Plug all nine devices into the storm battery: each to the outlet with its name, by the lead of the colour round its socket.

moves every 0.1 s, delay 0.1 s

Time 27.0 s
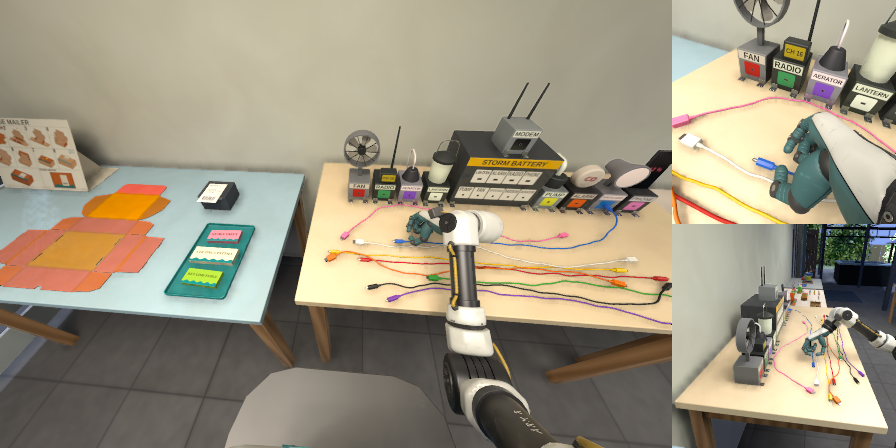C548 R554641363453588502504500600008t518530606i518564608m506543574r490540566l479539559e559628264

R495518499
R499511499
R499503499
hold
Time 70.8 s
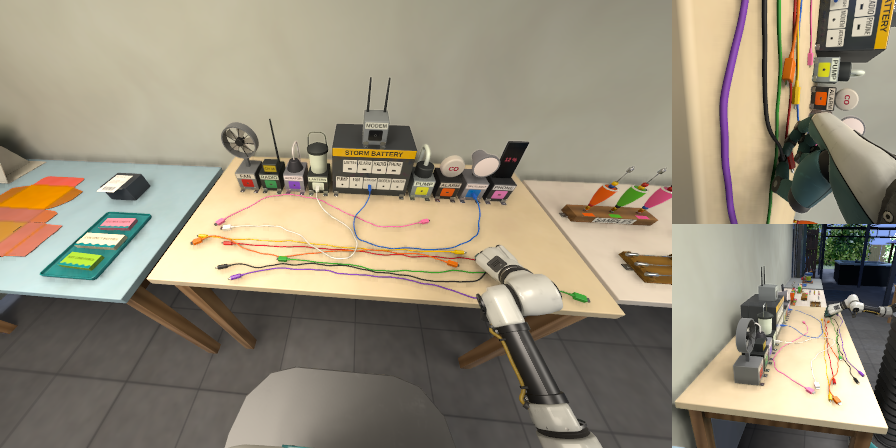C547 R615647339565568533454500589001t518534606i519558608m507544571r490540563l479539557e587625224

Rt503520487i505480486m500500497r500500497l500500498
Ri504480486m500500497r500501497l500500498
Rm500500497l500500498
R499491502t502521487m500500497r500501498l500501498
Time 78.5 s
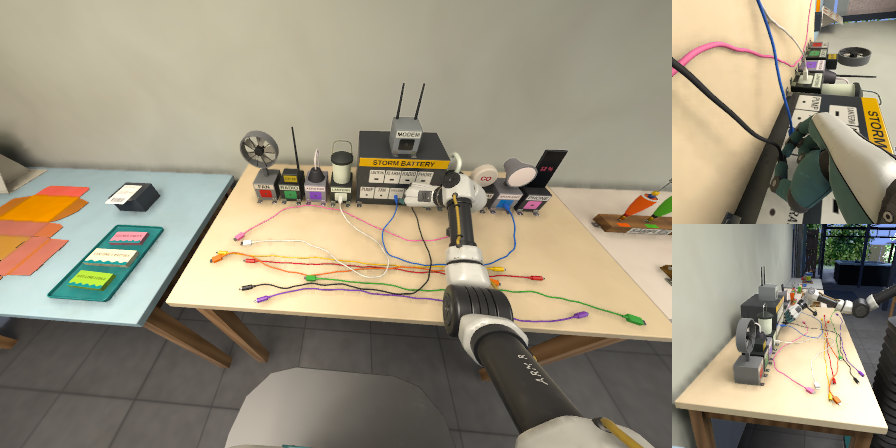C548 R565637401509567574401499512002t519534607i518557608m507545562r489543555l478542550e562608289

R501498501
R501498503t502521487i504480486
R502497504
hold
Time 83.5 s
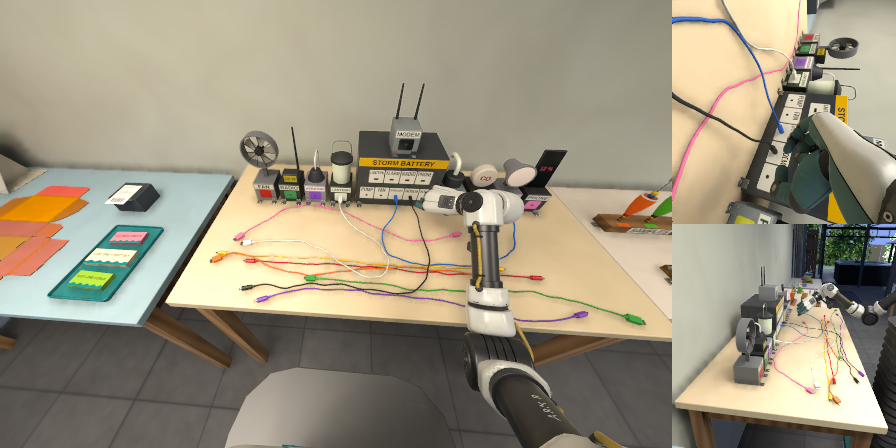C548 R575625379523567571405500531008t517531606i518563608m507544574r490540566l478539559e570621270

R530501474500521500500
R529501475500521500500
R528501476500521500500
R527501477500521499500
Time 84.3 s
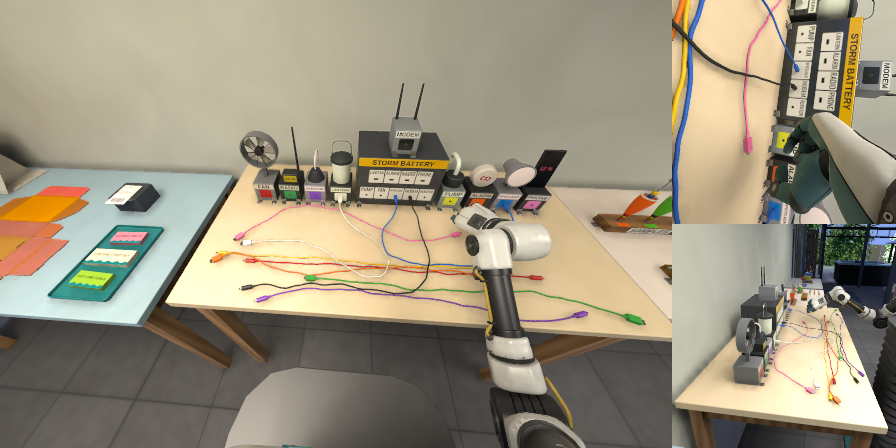C548 R600627360557568547436500577008t517531606i518563608m507544574r490540566l478539559e577628250

R528501478500521499500
R528501478499522500500
R529502476499522500500
R531502476500521500500
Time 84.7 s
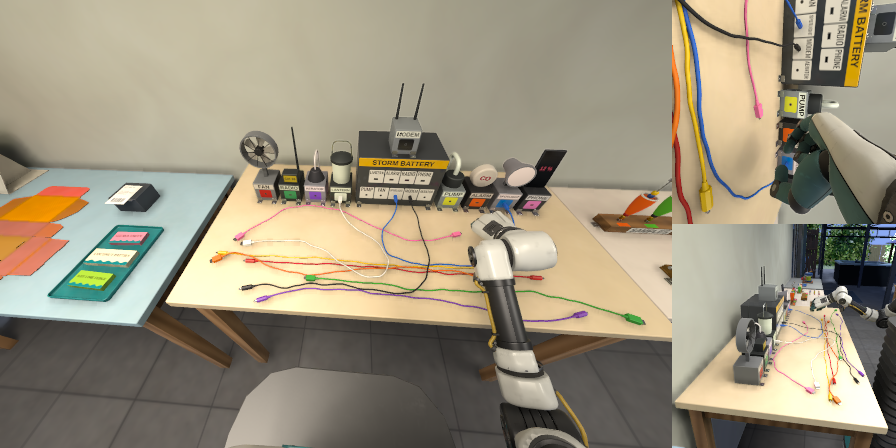C548 R611628351567568529460500592008t517531606i518563608m507544574r490540566l478539559e579628245

R533502474500521499500
R536502472500521500500
R538502470500521500500
R539502470500519500500
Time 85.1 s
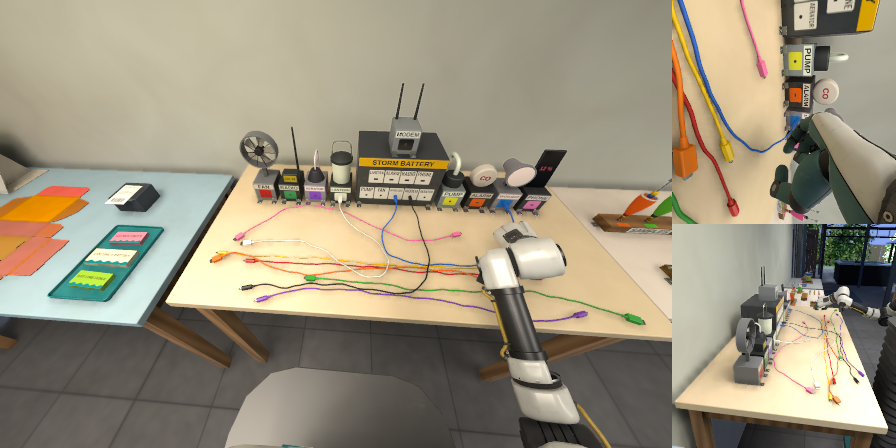C548 R624630340572568509487500599008t517531606i518563608m507544574r490540566l478539559e585626240

R536502472499515499500
R523500482500509499500
hold
R500498499500501500500
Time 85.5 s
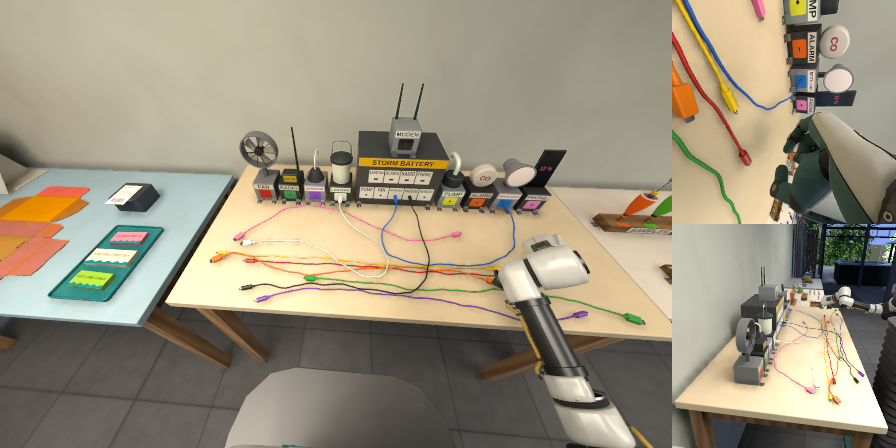C547 R638631329573568494508500600008t517531606i518563608m507544574r490540566l478539559e595619233

hold
hold
R500513499
R502526499
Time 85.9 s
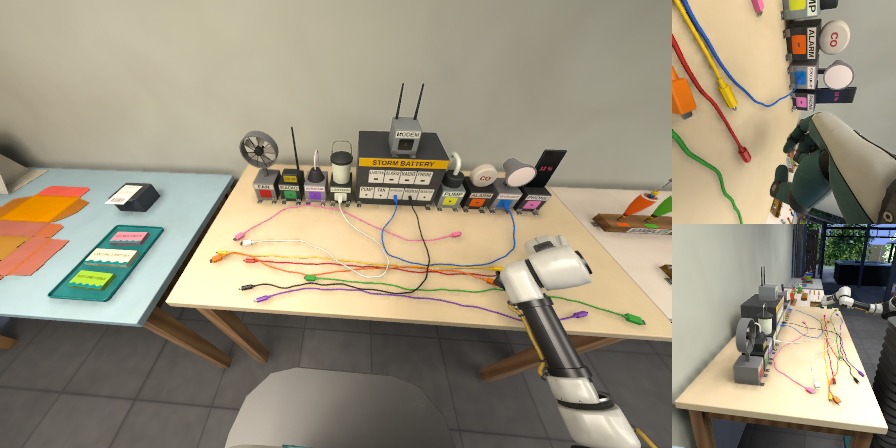C548 R638631329573568494509500600008t517531606i518563608m507544574r490540566l478539559e595619233

R502534499
R501530500
R499525499
R499518499
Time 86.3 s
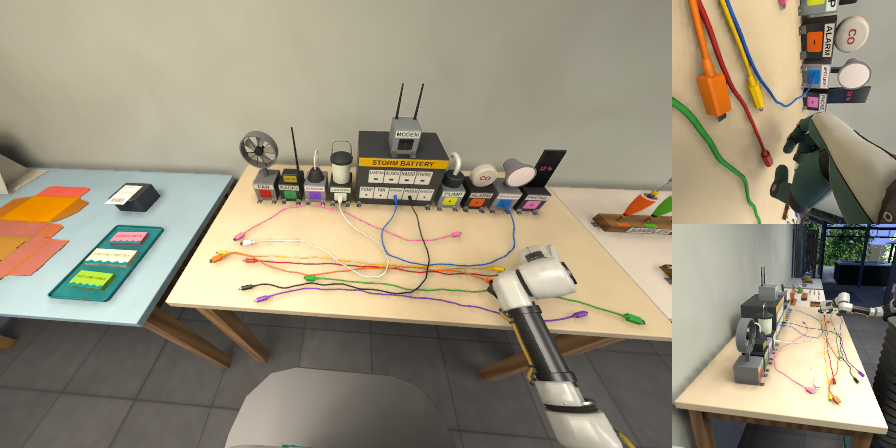C547 R639642329573568494509500600008t517531606i518563608m507544574r490540566l478539559e591622231

R499509499
hold
hold
R499498500t500505500i500495500
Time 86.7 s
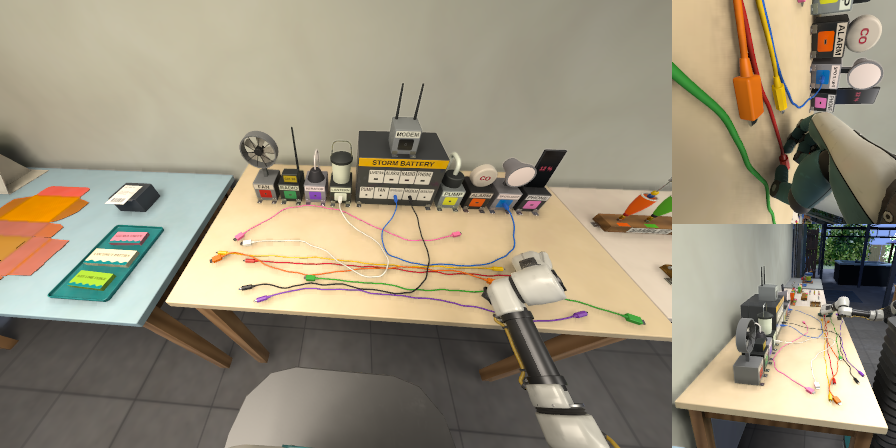C547 R639648329573568494509500600008t517531606i518563608m507544574r490540566l478539559e588624231

hold
Ri500495500
Rt500501500
Rt501504497i501493496m500500499r500500499l501500499
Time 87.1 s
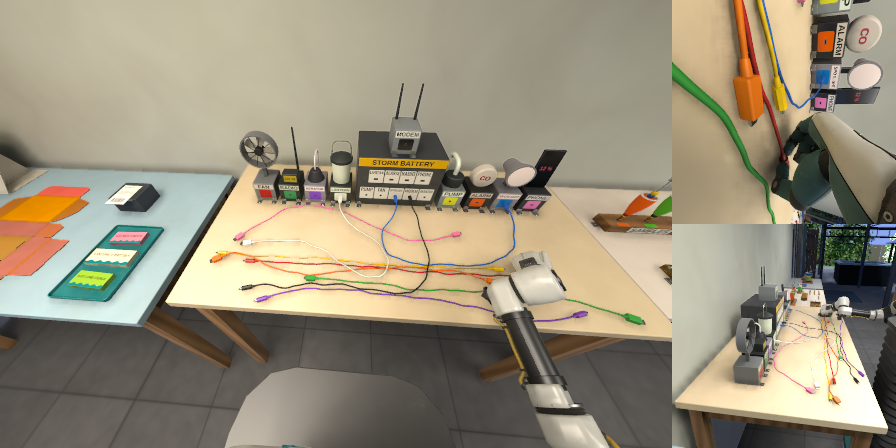C547 R639648329573568494509500600002t517534607i518559608m507544574r490540566l478539559e588624231

Rt502510493i503488492m500500497r500500497l501500497
Rt503516490i504484489
Rt502516491m500500497r500500497
Rt502518490i502482488m500500497r500500497l500500498
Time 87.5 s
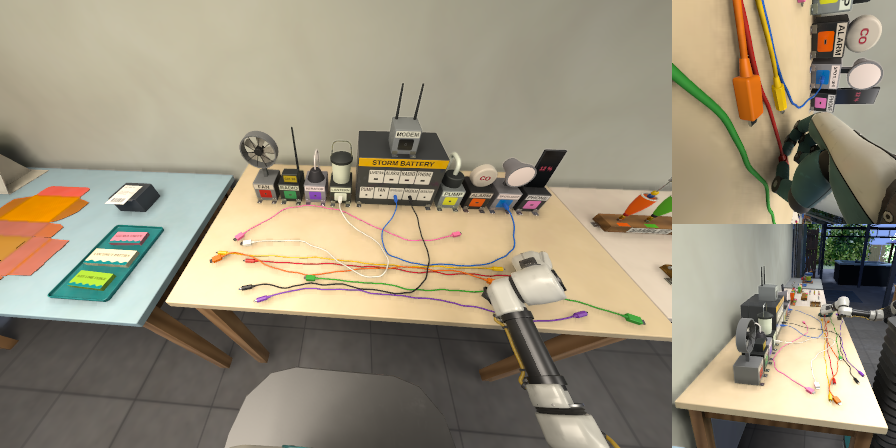C547 R639647329573568494509500600001t518535605i520558608m507544572r490540563l479540557e588624231

Rm500500497l500500498
Rt502519488i504481488m500500497r500500497l500501498
Rm500500497r500501497l501501498
R498491501t502518489i503482488m500500497l500501498
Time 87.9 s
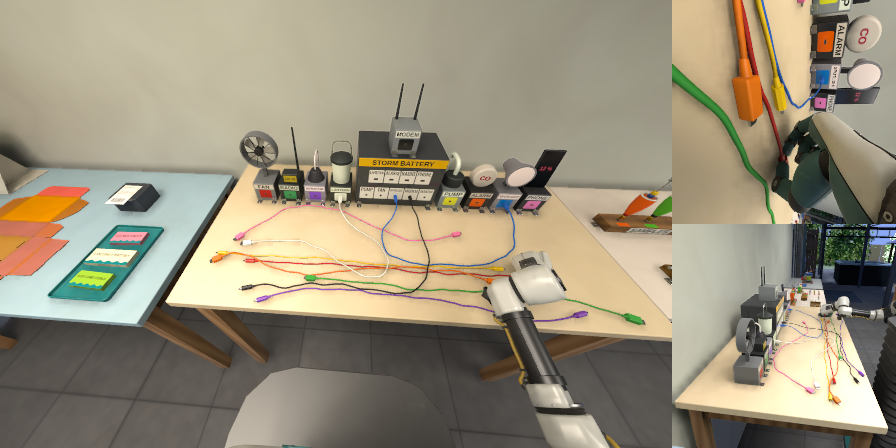C547 R639647329573568494509500600001t518535606i519558608m507544568r490540560l479540554e588624231

R497476504t502517490i503483489m500500497r500501498l500501498
R491467515m500500497r500501498l500501498
R481472531500501500500t502516490i503484489m500501498
R472483544500498500500t502516491i503484490m500501498r500501499
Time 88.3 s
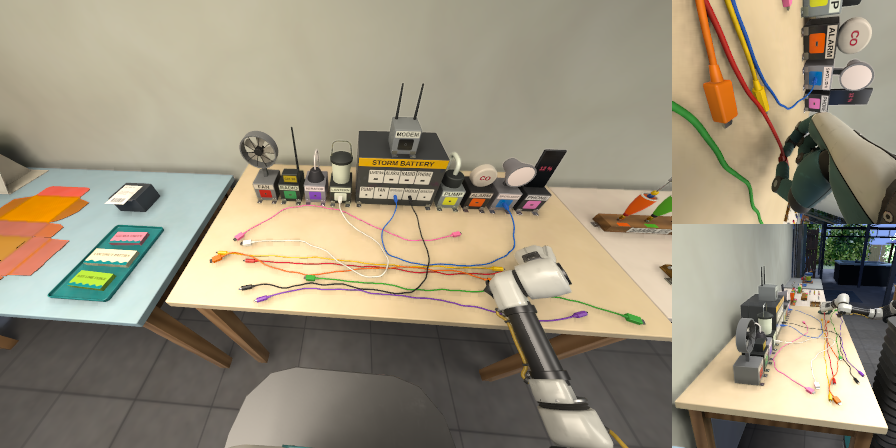C547 R638641331573568494509500600001t518535606i519558608m507544564r490541558l478541552e589623234

R467491551500492500500i503485490r499501499
R467495548500486500500t502515491
R467496545500482500500r499501499
R465495538500480500500
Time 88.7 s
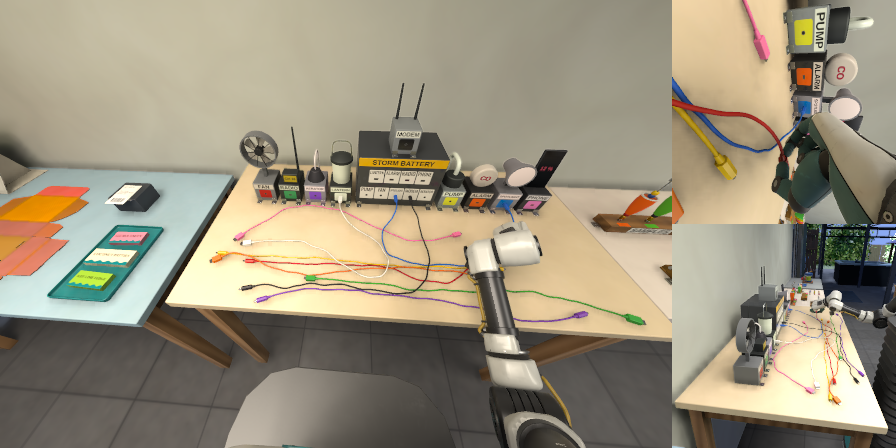C548 R627637349573568500500500600002t518535606i518558608m507545562r490542556l478542551e575627252

R462494532501478500500
R460494524501478500500
R459494518501478500500
R460494514500479500500
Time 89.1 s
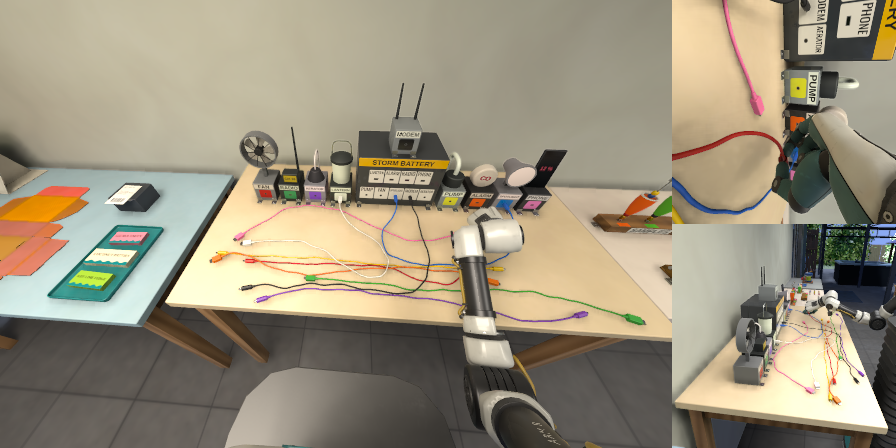C548 R614635363570568520473500596002t518535606i518558608m507545562r489543556l478542551e567628260

R460494511500479500500
R461494510500479500500
R462495510500479501500
R462495510500479501500
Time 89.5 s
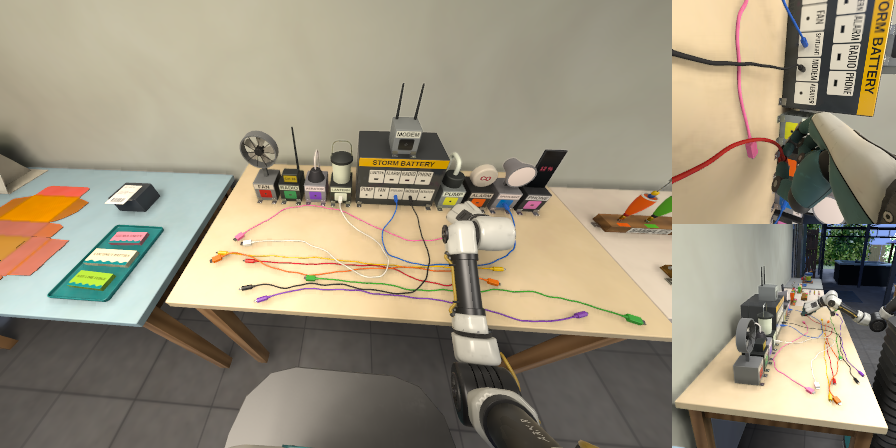C548 R598634369563568538447501585002t518535606i518558608m507545562r489543556l478542551e563629261

R462494510500479501500
R462494510500478500500
R462494511500479500500
R461494511500479500500
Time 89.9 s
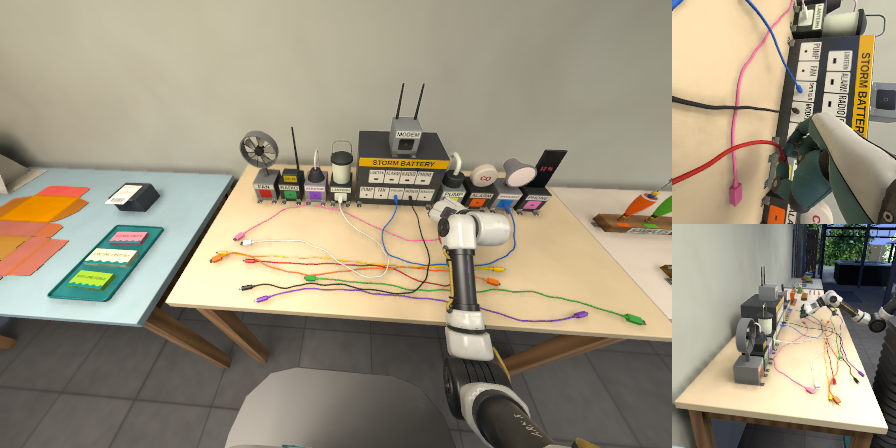C548 R584632374549568554426501567002t518535606i518558608m507545562r489543556l478542551e560628263

R460494512500479501500
R459495512500479501500
R456494513500478501500
R454493514500479500500
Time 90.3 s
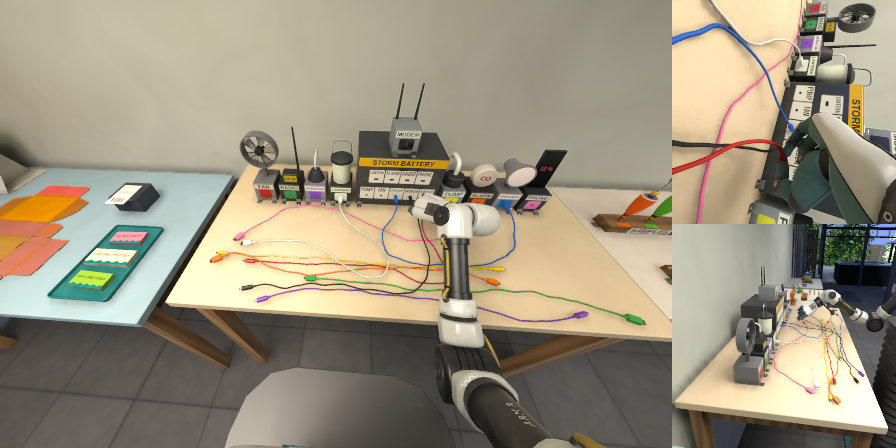C548 R568631379532568566410500544002t518535606i518558608m507545562r489543556l478542551e556626269

R450492516500479500500
R449493516500481500500
R451493515500484501500
R463494511500489500500
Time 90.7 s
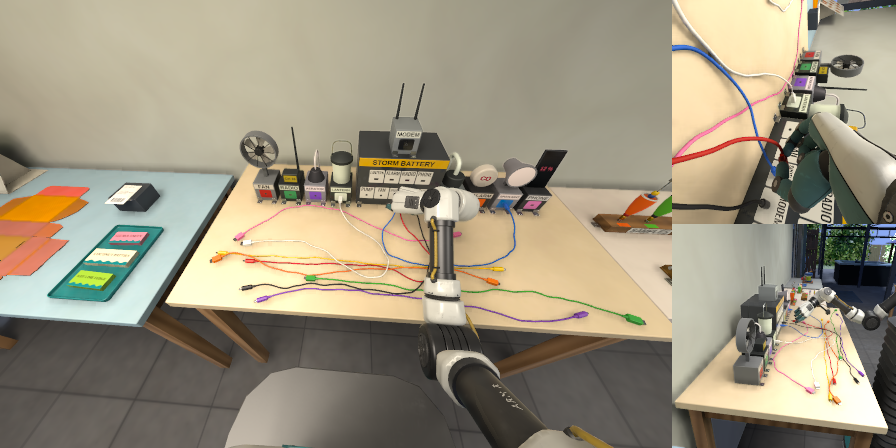C548 R549629386513568572402500518002t518535606i518558608m507545562r489543556l478542551e549621278

R480495505
hold
hold
R500499499500500501500
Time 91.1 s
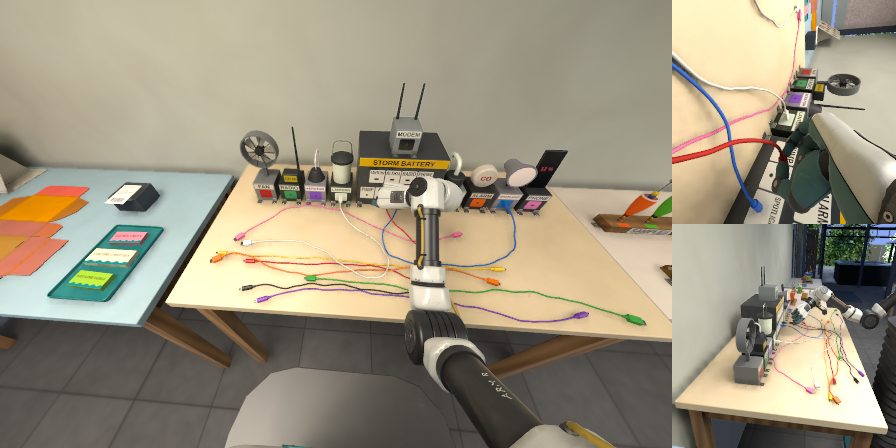C548 R539628389506568573400501508002t518535606i518558608m507545562r489543556l478542551e544618282

hold
hold
R498508507500499500500
R497517515499498500500
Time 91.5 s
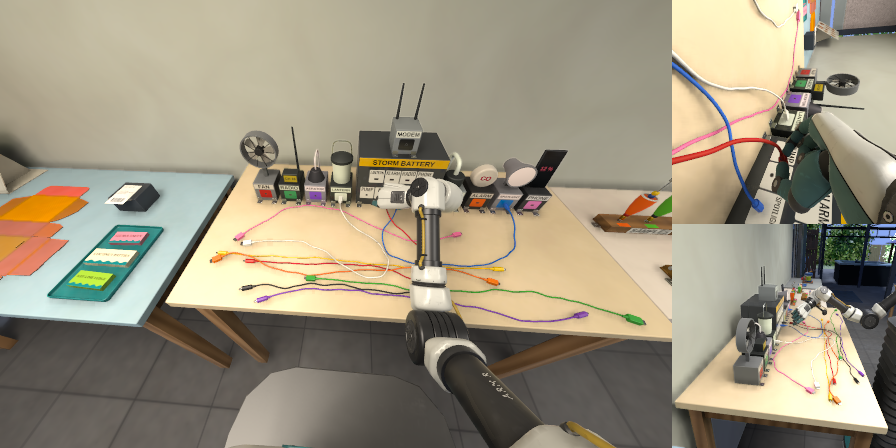C548 R539628389505568573400500508002t518535606i518558608m507545562r489543556l478542551e545618282

R497522520
R497518521499498499500
R498512519
R499504516
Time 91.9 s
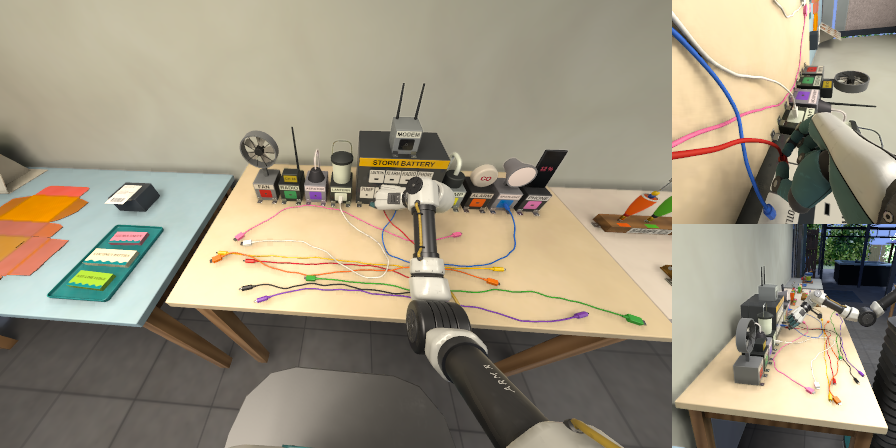C548 R539636396504570572400500506002t518535606i518558608m507545562r489543556l478542551e545614286

R500499509500500500500
hold
R499498499
hold
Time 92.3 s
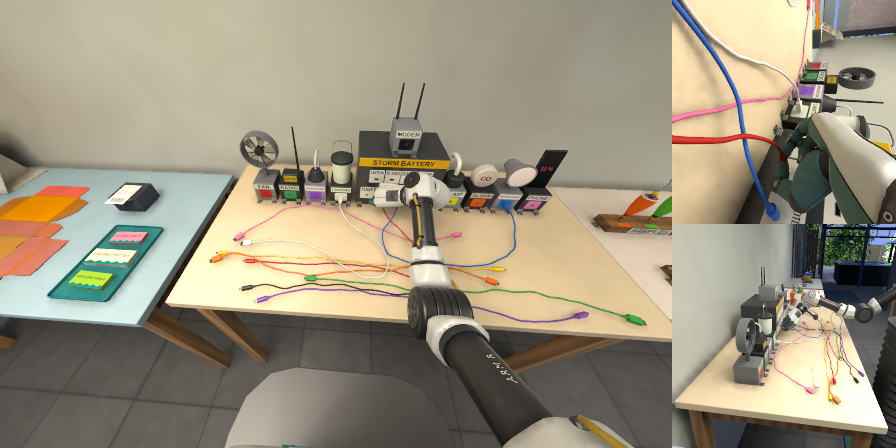C548 R539637400503570571400500505002t518535606i518558608m507545562r489543556l478542551e546610290

hold
R499498501500501500500
R499497503500502500500
R499497504
R499498503
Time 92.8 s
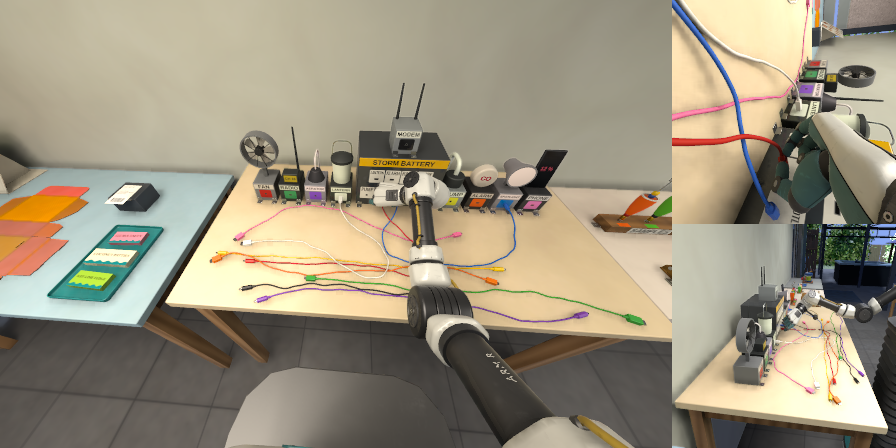C548 R539637401504570571400500506002t518535606i518558608m507545562r489543556l478542551e545610290

R499499502
R499498502
R499498502
R499498503
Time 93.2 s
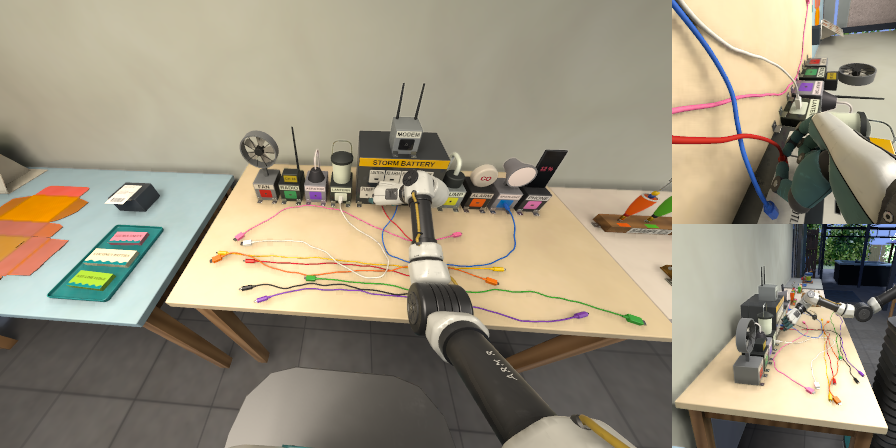C548 R539637402505570571400500506002t518535606i518558608m507545562r489543556l478542551e545608292

hold
hold
hold
R500498502
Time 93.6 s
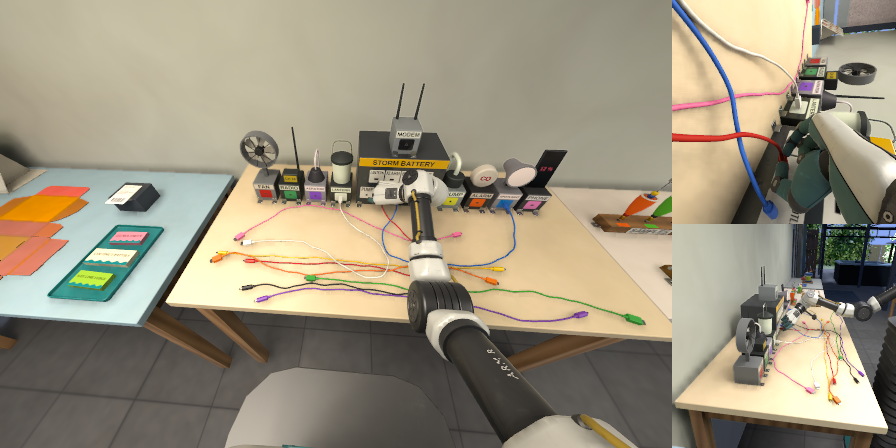C548 R539637403505570571400500506002t518534606i518558608m507545562r489543556l478542551e545608292

R500498503
R500497504
R500498504
R500497504
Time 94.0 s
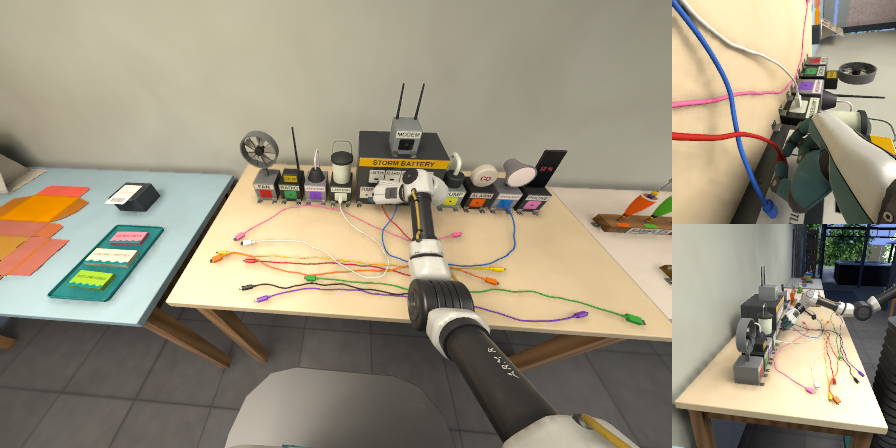C548 R539637404505570571400500506001t519534606i518557608m507545562r489543556l478542551e546607293

Rt500515492
hold
hold
R499498502
Rt499511494i502490494
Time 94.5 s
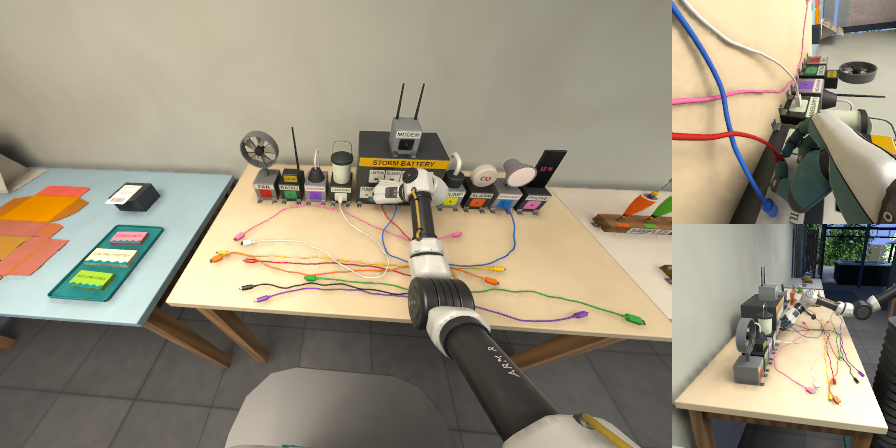C548 R539637404505570571400500506001t519535606i519557607m507545562r489543556l478542551e546606294

Rt500504498i501496498
R499498501t500499500i500501500
Rt501496500i500504500
Rt500495500i499505500
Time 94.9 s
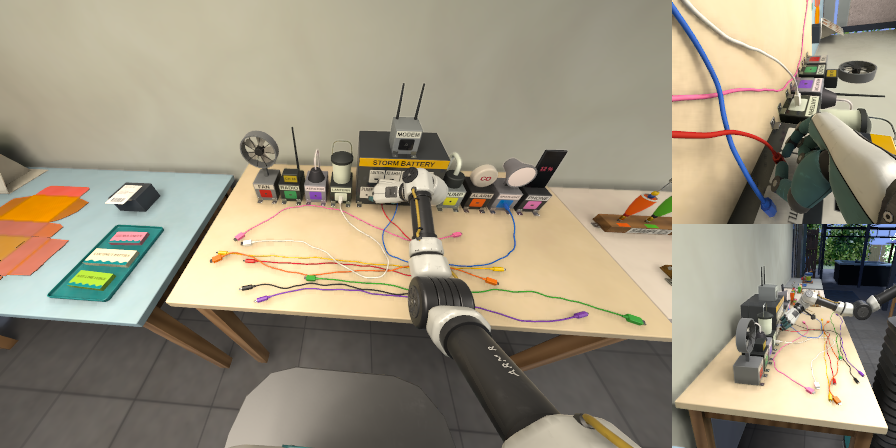C548 R539637404505570571400500507001t519534606i519557607m507545562r489543556l478542551e546606294

Rt500496500i499505500m500500501r500500501
Rt499499500m500499505r500498503l500500503
Ri499502500m500499506r500498506l500499504
Ri500501501m500500506r500499504l501498506
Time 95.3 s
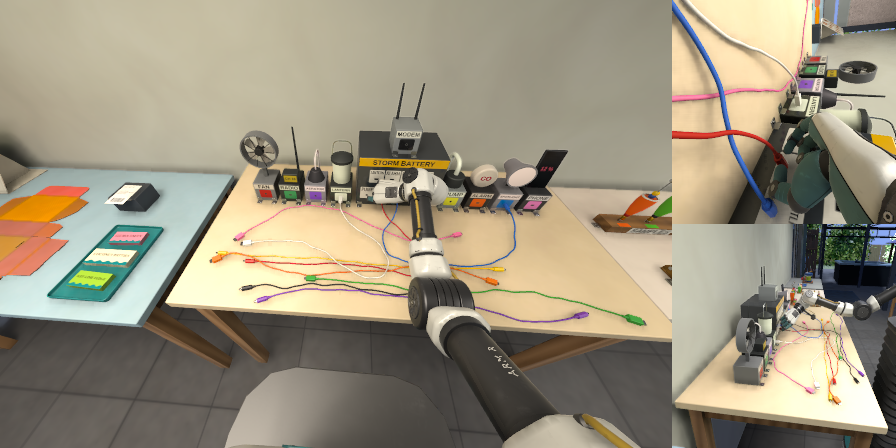C548 R539637404505570571400500507008t518530606i518562607m507544565r490541558l478542553e546606293

Ri500501501m500500506l501498504
Rm500500505r500500502l500500502
R499496497m499499504l500500502
R498493495r500500502
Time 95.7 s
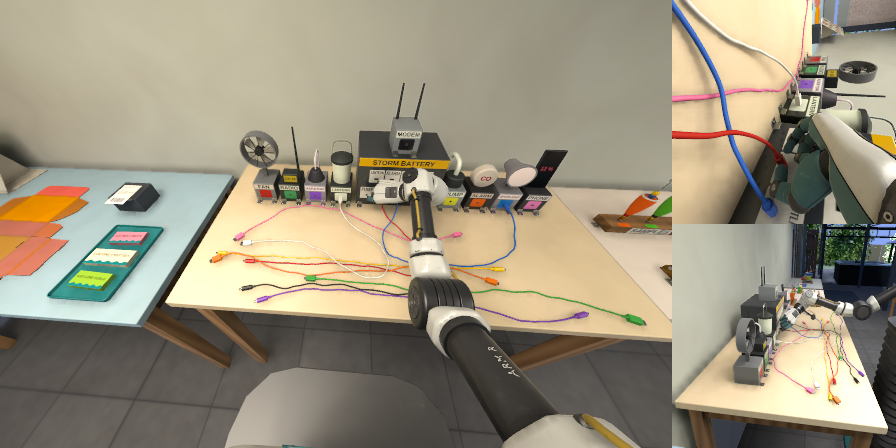C548 R539637404505570571400500507008t518531606i518563608m507544573r490541562l478540557e546606293

R498489491m500500501r500500502
R498486489r500500502
R499488491r500500502l501499501
hold
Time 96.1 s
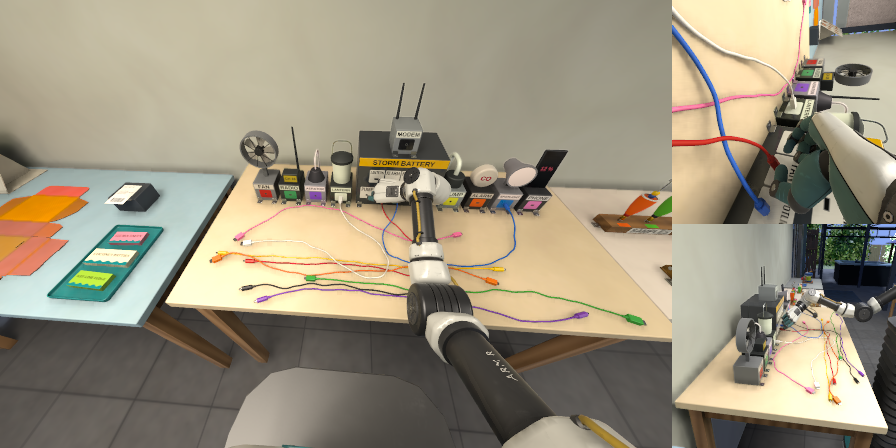C548 R539633401505570572400500507008t518531606i518564608m506544574r490541565l478540559e545609291

hold
hold
hold
R498506498503499500500t500501500
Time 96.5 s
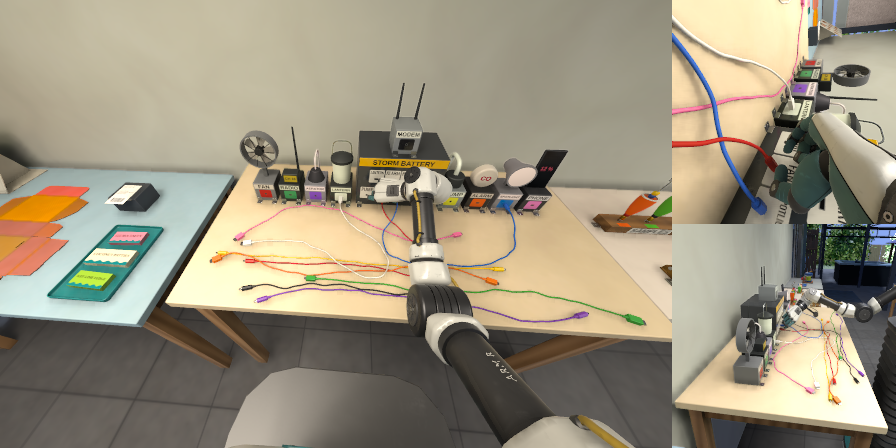C548 R539633401505570571400500506008t518531606i518564608m506544574r490540566l479539560e545609291

R498513497504499500500t500502500i500497499m500500499l500500499
R498517497504499500500i500498500m499500500l500501500
R499512498t499502499i500497499
R499507498t499500500i500500501m500500501l500500501
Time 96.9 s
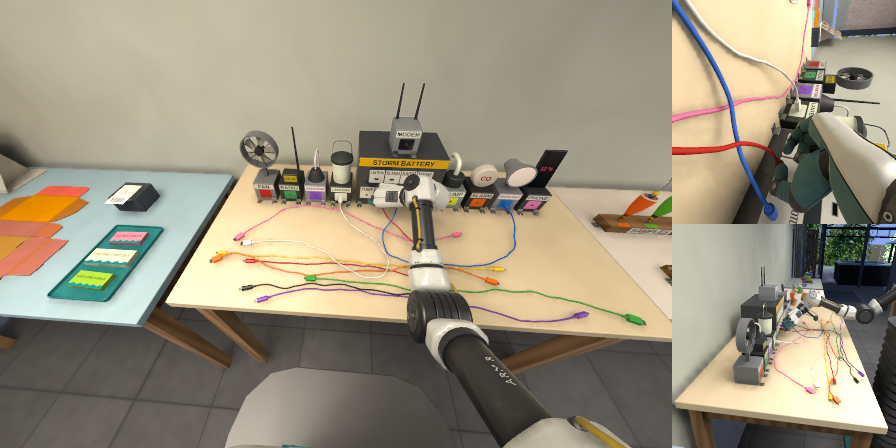C548 R539638400504567574400500505005t518532606i518562608m506544574r490541566l479539559e545611289

Rt500502499i500497499m501500500l500500499
Rt500499501i500500501m500500501l500499500
Rt500504501i501495500
Ri501495500
Rt500504500i501494500
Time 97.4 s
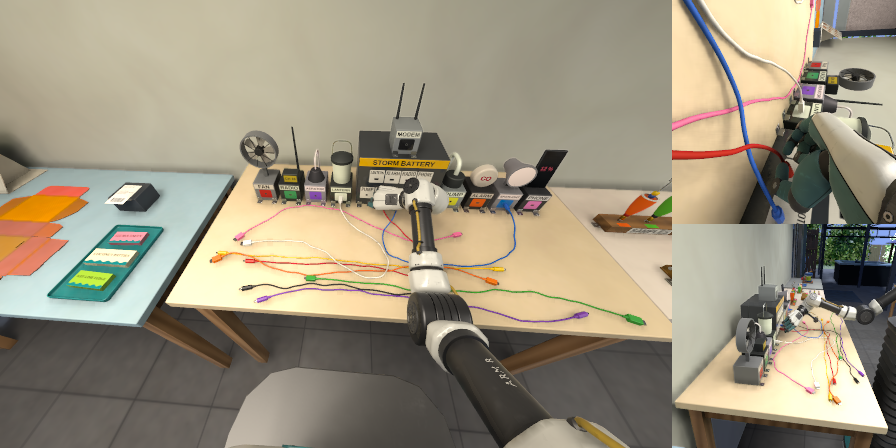C548 R539639400504567575400500505003t517533606i518560608m506543574r490541566l478539560e545612288

Rt500498500i500495500
Ri500495500
Ri500495499
Ri501495499
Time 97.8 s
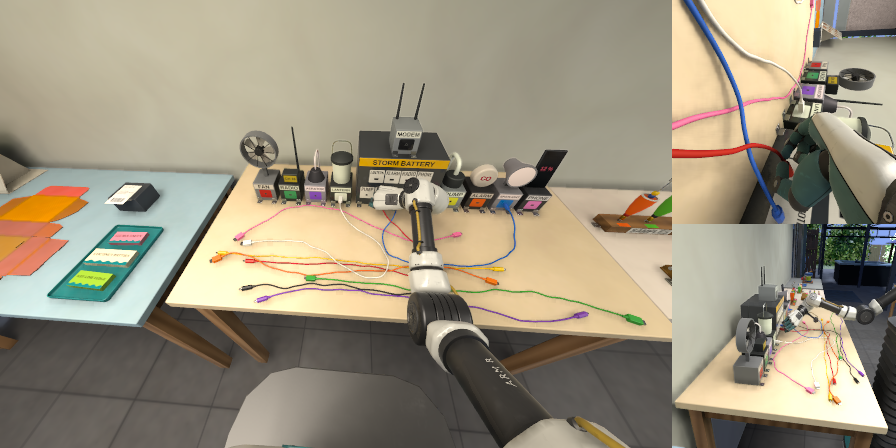C548 R539639400504567575400500505000t517534607i519553608m506543575r490541566l478539560e545612288

Rt500502499i500498499
Rt501506497i501496497m500500498r500500499l501501498
Rt501509496i501494495m500500497r500500497
Ri502493495m500500497l501501497
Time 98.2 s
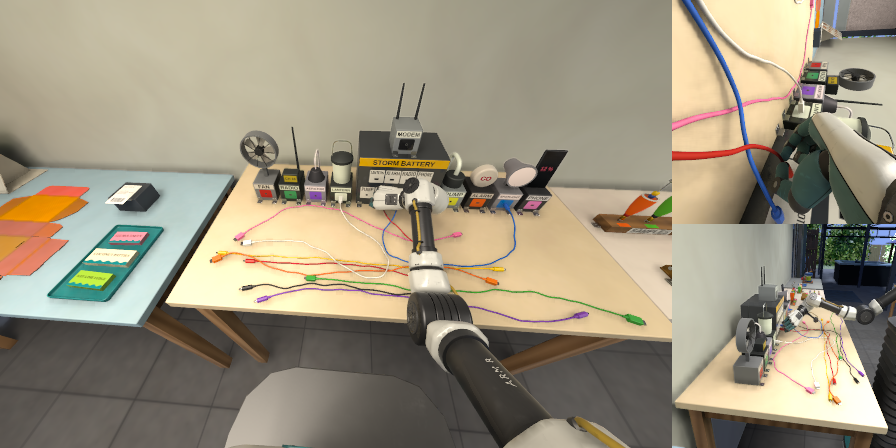C548 R539639400504567575400500505000t517534606i519551608m506543574r490541566l479539559e545612288

Rt501507497i502493496m500500497r500500497
Rt500505498i500495497m500500497r500500497l501500498
Rt500504499i497497499m500500497l500500498
Ri498497498m500500497r500500497l500500498
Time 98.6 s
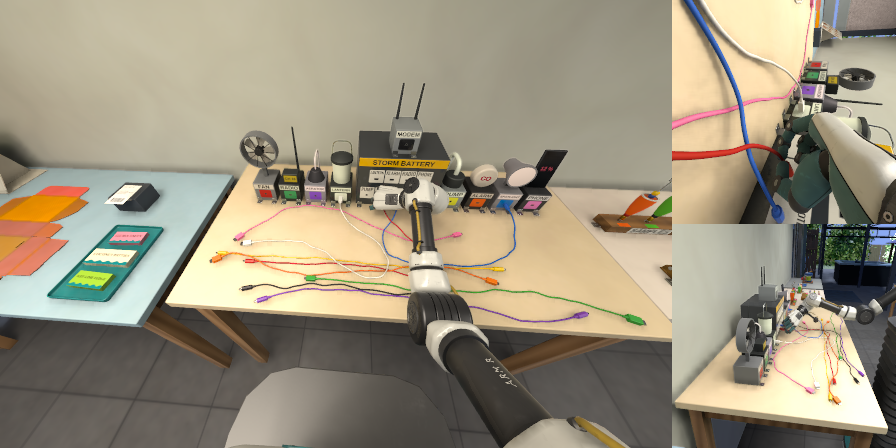C548 R539639400504567575400500505000t518535606i522550608m506543570r490541562l479540556e545612288

Rm500500497r500501498l500500498
R499497501498500500500m500501498r500501498l500501498
R498495501493501500500
R498493502490503500500
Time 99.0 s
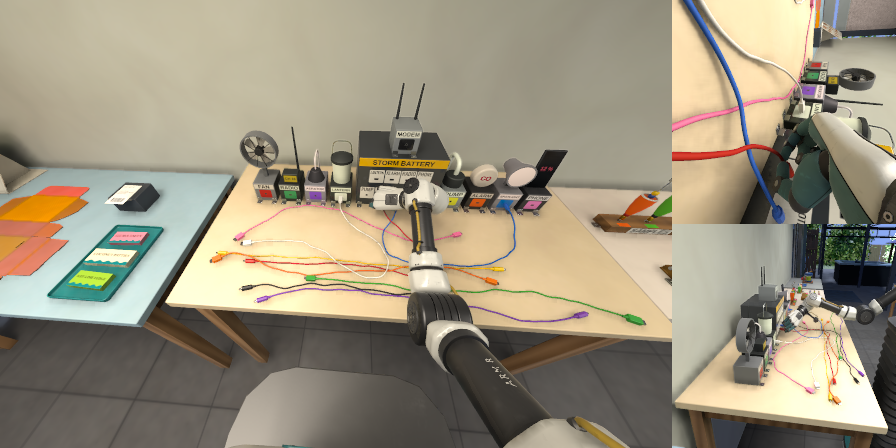C548 R539639400504567574400500505000t517535607i520551608m506544566r490541559l479540554e545612289

R498492503488504500500t501505498i500495497
R498493504490503500500t501506498m500500499r500501499
R499494505t501507497i501494496m500500498r500501498l500501499
R500496506i502493496m500501497l500501498
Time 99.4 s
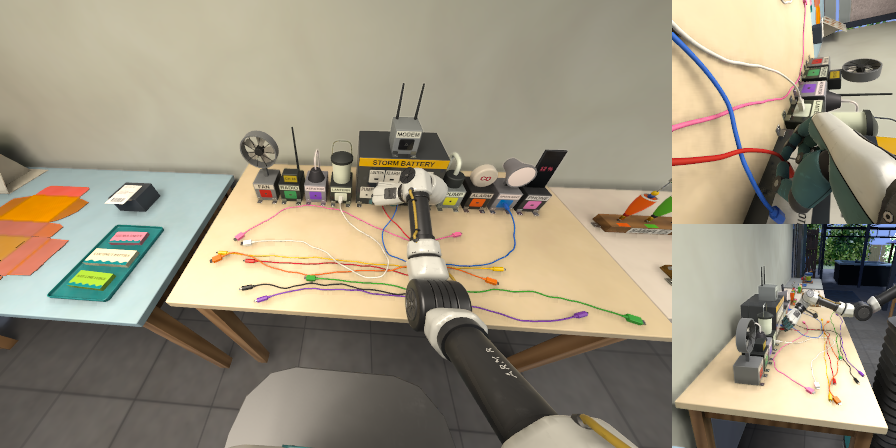C548 R538638401506577563400500509000t517535606i519551608m506544566r490542558l478541553e544606294

R501497507t501508497r500501498
R501497508t500508497i501492496
R500497508
R499497507
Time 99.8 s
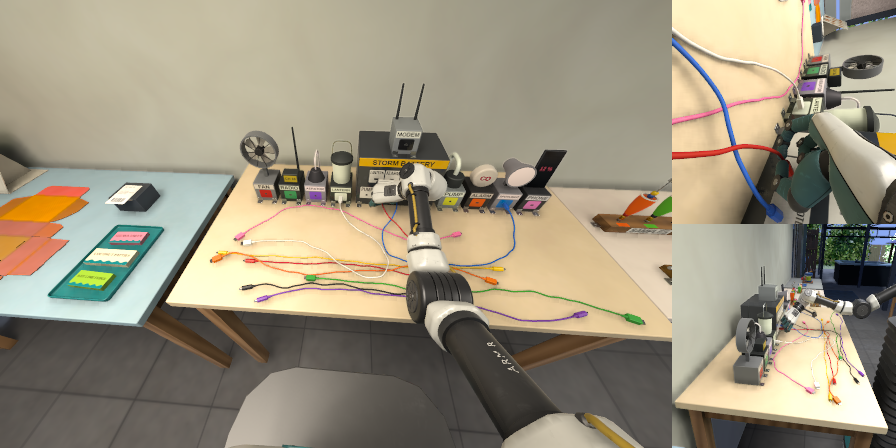C547 R539638402506578562400500509000t519536606i523551608m506545563r490543556l478542551e545603296

hold
hold
R500495507
R500495508
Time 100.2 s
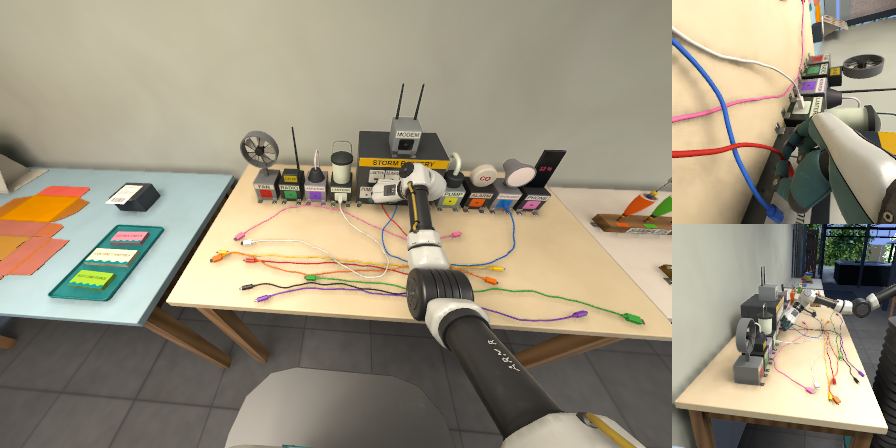C547 R538638403506578562400500509000t519536605i519551608m506545563r490543556l478542551e545602297

hold
hold
R500495504
R500496501
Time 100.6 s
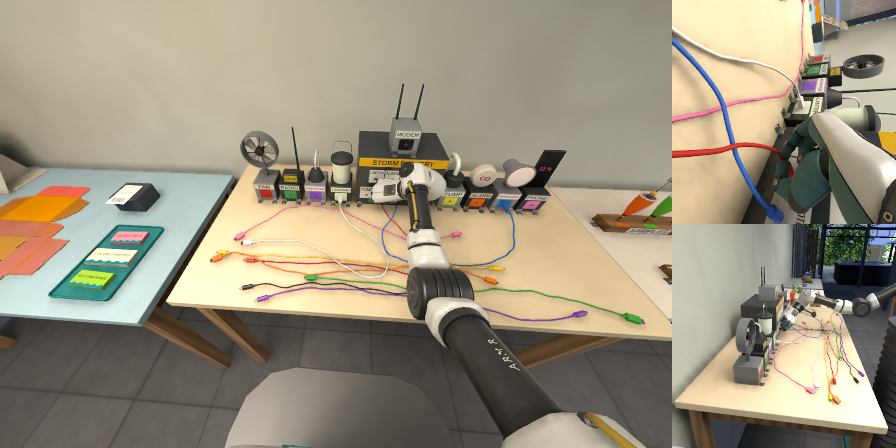C547 R538638403506579562400500509000t519535605i519551608m506545563r490543556l478542551e545602297

R499496501t500505498i501497497m500500502r500499502l500499501
Rt499501500i499504499m500499504r500499504l501498505
Rt499498501i499509500m500499509r500497507
Rt499497501i499510500m500499507r500498507l501499506
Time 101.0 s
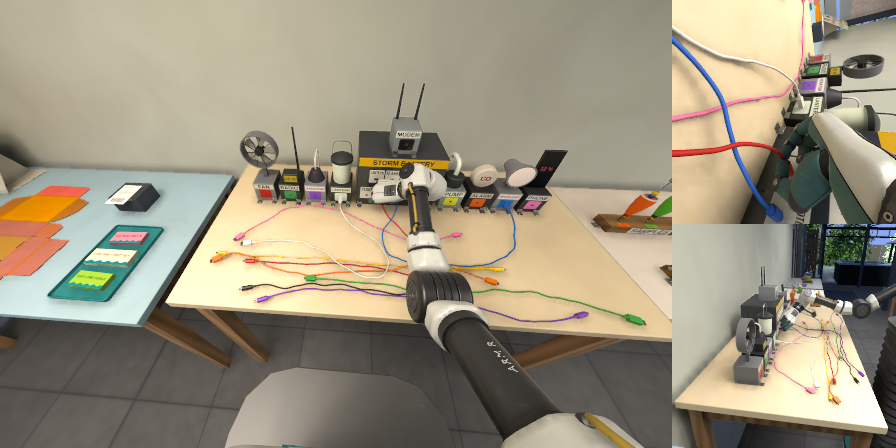C548 R538638402506578562400501509000t519535605i519553607m506544566r490542559l478540554e545603296

Ri498509501m500500503l500499504
Rt498497501i499503500m500500502
Rt497498501m500500502r500500502l500500502
Rt496498502
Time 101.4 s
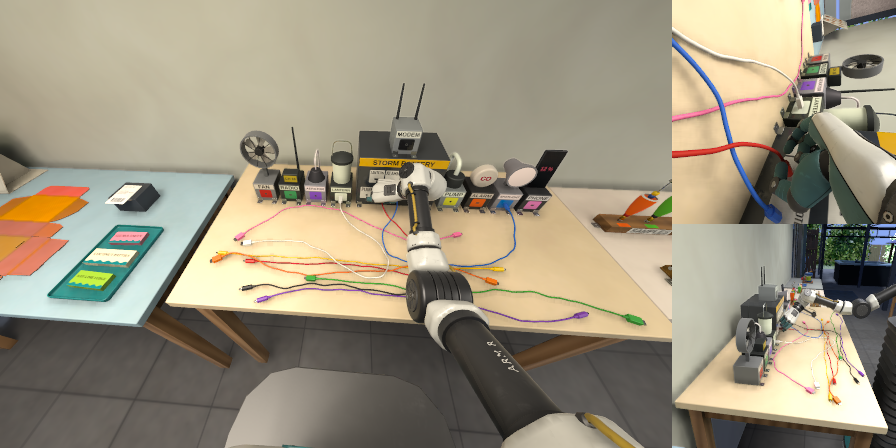C548 R538638402506578562400500509005t519533605i518562608m506544572r490540565l478539559e545603296

Ri500499500m500500502
R500497500
R500495499t496498502
R500493496
R499487491
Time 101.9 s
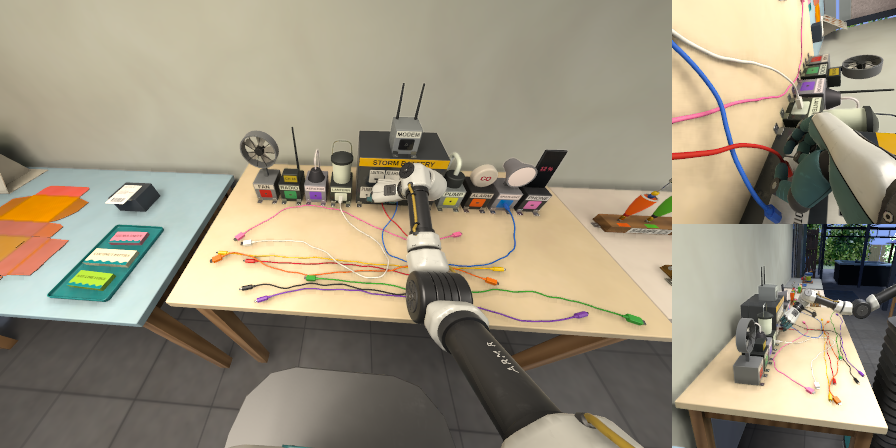C548 R538637402506578562400500509005t518533607i518562608m506544574r490540566l479539560e545604295

R498481484
R498478479t501501499
R498478478t502501499
R498485485
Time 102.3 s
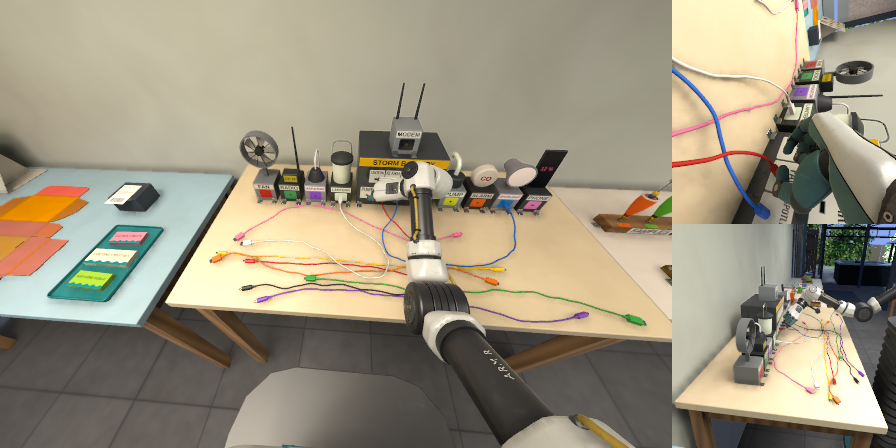C548 R538631396506578563400500509006t516532607i518562608m506544574r490540566l479539560e544608292

R498494493
hold
hold
hold
